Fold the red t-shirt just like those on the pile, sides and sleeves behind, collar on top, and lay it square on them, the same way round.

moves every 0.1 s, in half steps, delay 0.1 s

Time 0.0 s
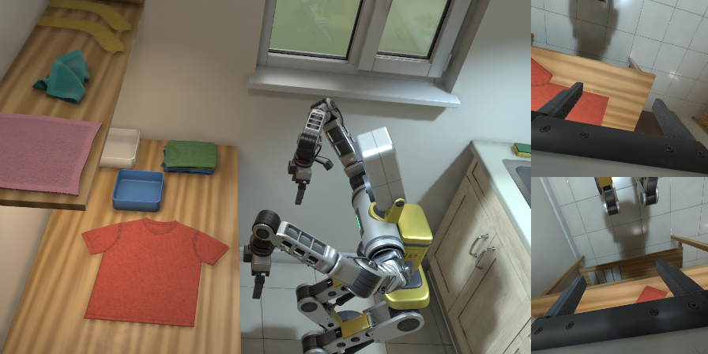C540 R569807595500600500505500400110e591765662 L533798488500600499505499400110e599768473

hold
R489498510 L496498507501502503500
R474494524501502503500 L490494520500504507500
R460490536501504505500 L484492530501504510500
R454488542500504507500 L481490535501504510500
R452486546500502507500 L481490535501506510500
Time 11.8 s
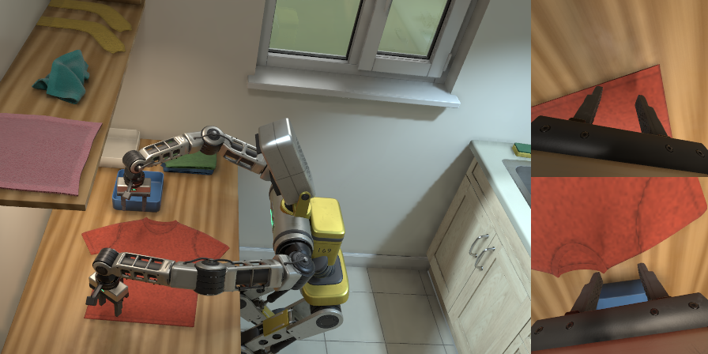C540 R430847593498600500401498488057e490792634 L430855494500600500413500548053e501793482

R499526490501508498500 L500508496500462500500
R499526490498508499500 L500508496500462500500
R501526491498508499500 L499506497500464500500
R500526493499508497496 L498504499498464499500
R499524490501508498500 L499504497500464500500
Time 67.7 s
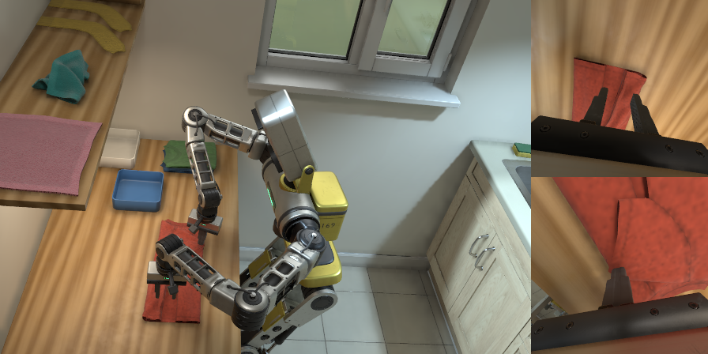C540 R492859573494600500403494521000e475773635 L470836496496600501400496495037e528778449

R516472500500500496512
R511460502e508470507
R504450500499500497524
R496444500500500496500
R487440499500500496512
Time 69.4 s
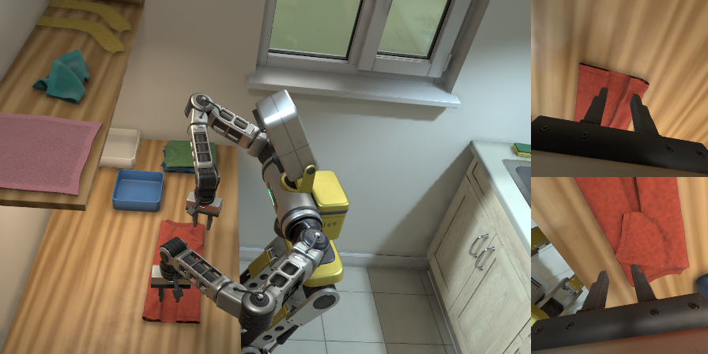C540 R492836568500600500401500515036e477761636 L477836490496600500401496488037e538778447

R501500498 B486499565
R501500498 L503500499 B486499566
B487500561
B489500551
B492500537
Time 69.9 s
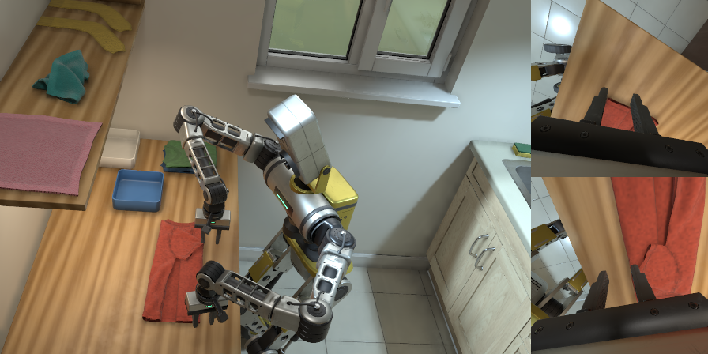C540 R501836552500600500400500492036e471761615 L504836473496600500406496466037e573778445

R499500502 L497500501 B496499519
L496500502
L496500502500500500500
R499500502
hold
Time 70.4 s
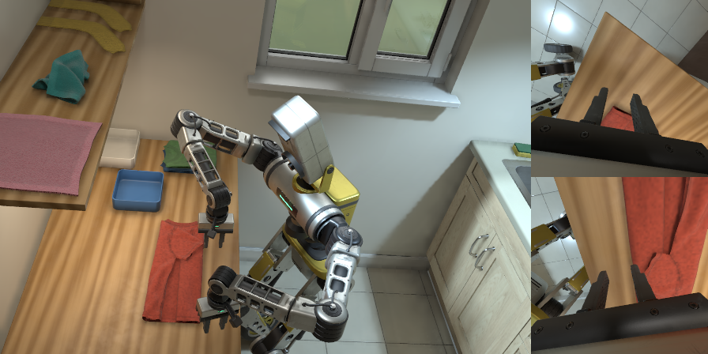C540 R502836551500600500401500489036e470761612 L508836471496600500407496463037e577778445

hold
R488500497500506500500 L497500501499508502500
R476500493499514502500 L496500502498516503500
R469500489499518502500 L494500506498520503500
R468500488499518502500 L494502506496520502500
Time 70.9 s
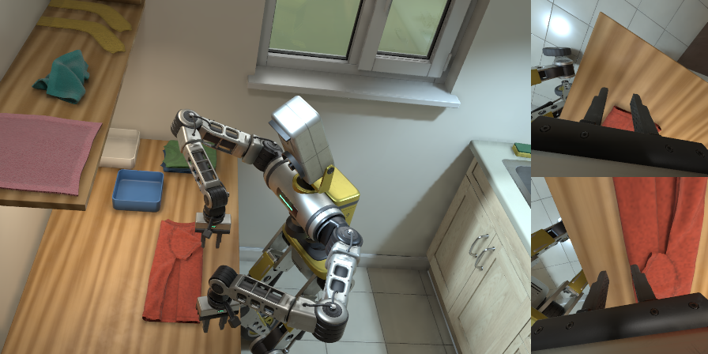C540 R499836550499600500400499495036e470762613 L507836472494600499405494470037e577778445

R468502488499518502500 L494502506495522504500
R468502488499520502500 L494502506497522505500
R467500485499520502500 L494502506498524503500
R468500483499520502500 L492504505496524502500
R466502482499522502500 L491504507495526504500
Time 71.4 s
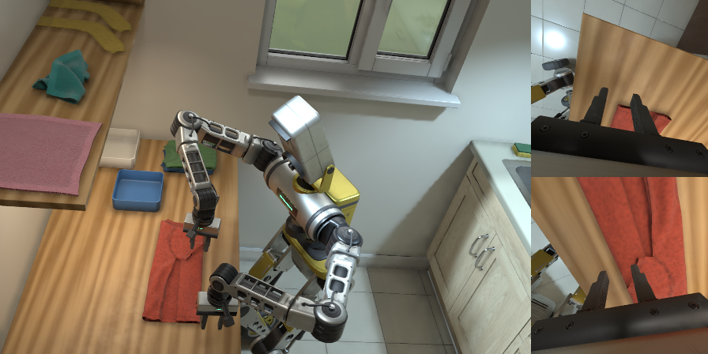C540 R489836546498600499401498515036e469763612 L506836473491600497401490493037e576779446

R467502480499522502500 L492504509497526505500
R467500480499522502500 L492506509497526505500
R468500479498522503500 L492506509495526504500
R467502478498524503500 L492506509495528504500
R468502476499524502500e502496480 L492506509497528505497
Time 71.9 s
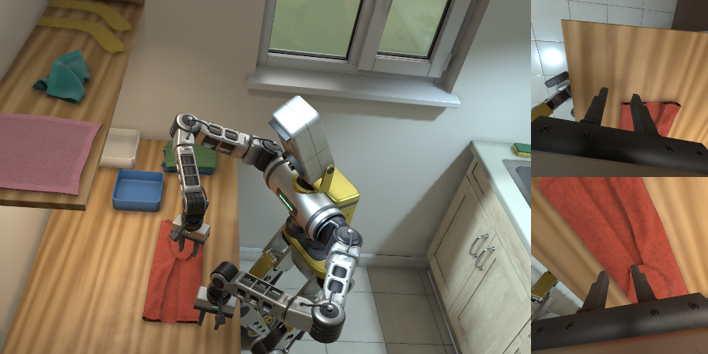C540 R481837540496600499407496535036e469764609 L503838476486599496403487518037e576780446

R470502475499524502500 L492506509496528507500
R472502474498524503500 L492508509496528507500
R473502475498524503500 L493508512495528504500
R474502473498526503500 L491508511495528504500
R476502474499526502500 L490508513497528505500e497498501
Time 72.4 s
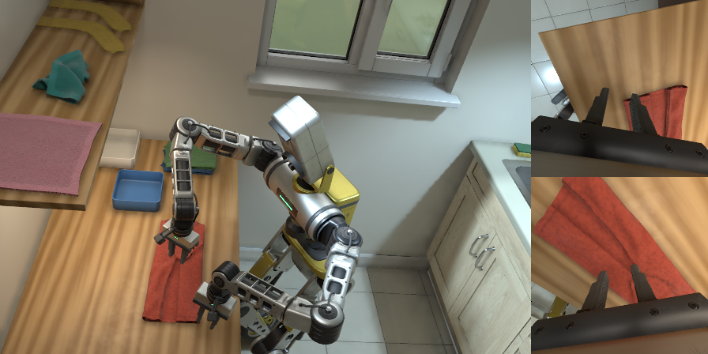C540 R473837533493600499417495556036e470764603 L501840478480598496412484544034e575781446

R477504472499524502500 L491508511497528505500
R478504471498524503500 L493508512494530506500
R481504470498526503500 L492510514494530506500
R483502471498526503500 L492510514494528506500
R485504470499524502497 L491510511494528506500
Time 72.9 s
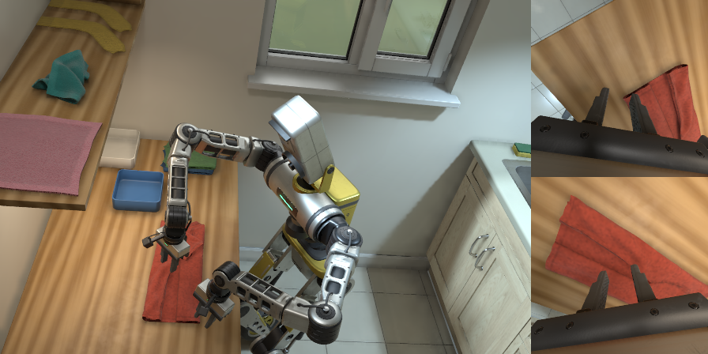C540 R468838526491600499431494572036e471765597 L499842482475597498426482564034e574781446

R486508468499524502500 L490510513493528508500
R486510468498524503500 L490510513492526509500
R487512467498524503500 L492512514489526510500
R487516464498524503500 L492512514489524510500
R487518464498524503500 L491514515490524508500
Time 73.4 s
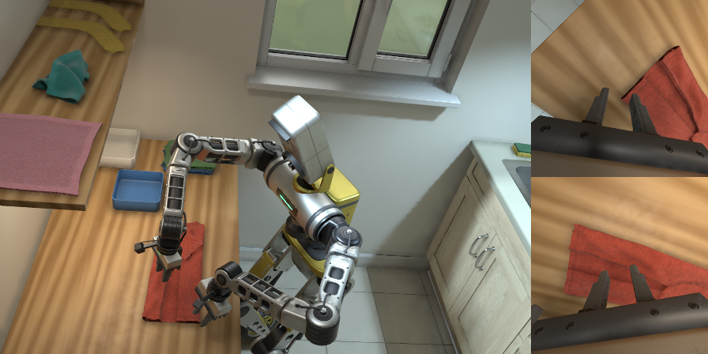C540 R464841517489599501451494587033e473768586 L496845485466594497447484583034e573784446

R488518465496522502500 L491516515490524508500
R491520464496522502500 L492516514490524508500
R492520463498522503500 L492514514492524509500e497504501
R492520463498522503500 L492514514492524509500e493502503
R492520463498520503500 L491514515491522507500
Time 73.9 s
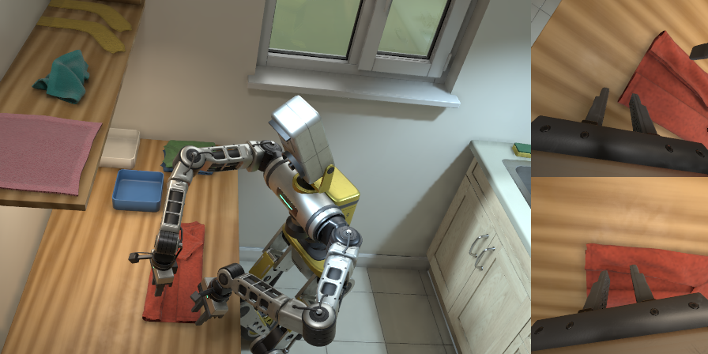C540 R462846507487599501470495595033e477773575 L494849489458591497468488594034e572785447

R494522464498520503500 L492514516491522507500
R496522465498520503500 L493516515493520508500
R497522466499518502500 L495516513493520508500
R497520466499518502500 L492514514493520508500
R498520468498518503500 L492514514493518508500
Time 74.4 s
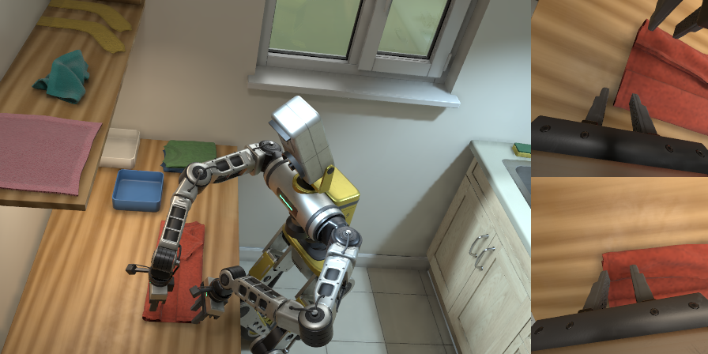C540 R461852497485599503488496599033e484781564 L492853493452588499487494599034e571787447

R499516471498516503500 L496512511494516506500
R499510483 L498508508496510502500
hold
hold
hold
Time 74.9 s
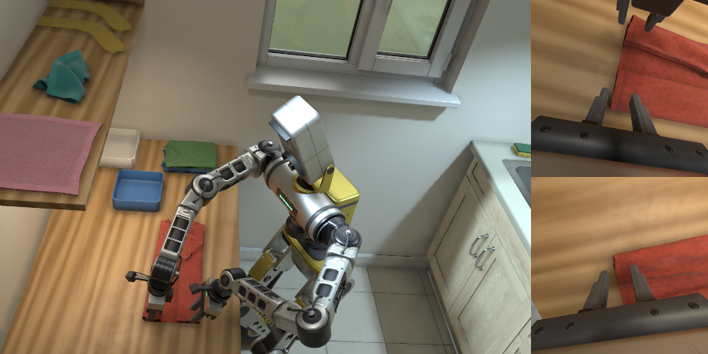C540 R460855494484599503495496600033e488784560 L491855495450587501495497600034e570789448

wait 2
R500504500 L500502500
R500510500 L500506500502500501500
R502518501 L499510502
R502520501503502499500 L500510500502500501500
R502522501 L502510501504500500500
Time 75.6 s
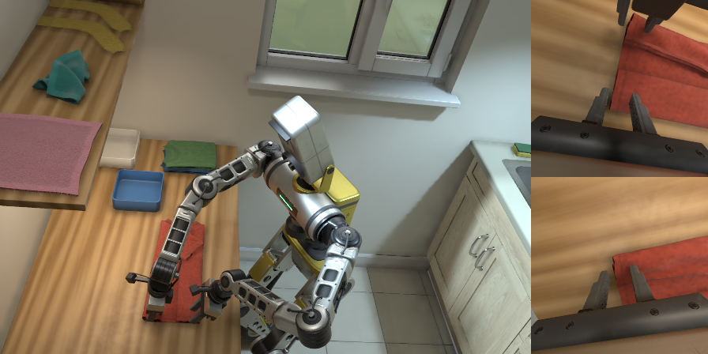C540 R461858494484599504495496600033e489786559 L491856495450586502495495600034e570790448

R500522500 L502510501
R502522501502500501500 L502510501503500499500
R501520503 L499508502502500501500
R499518502502500501500 L500508500503500502500
R499518502 L502508501
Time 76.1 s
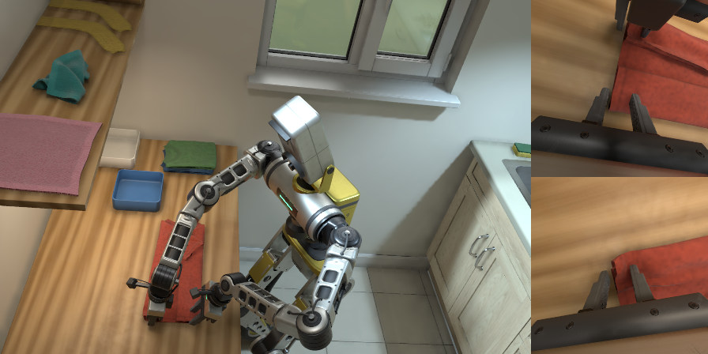C540 R461862494484599505496494600033e490789558 L491858496449586504495493600034e571791447

R501518503 L502508501503500499500
R501514503501500498500
R502512501 L498502499
R502510501 L498502499
R502508501
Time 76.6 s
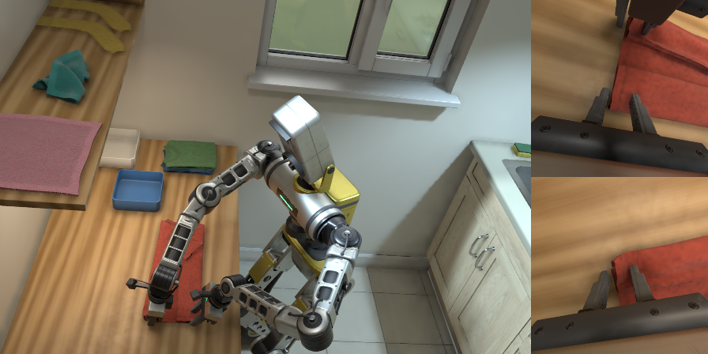C540 R461862494484599506496493600033e491790557 L491860496449586505495491599034e571792447

L497502501
L497502501
R502506501
L498502499
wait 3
L500502500
L500506500
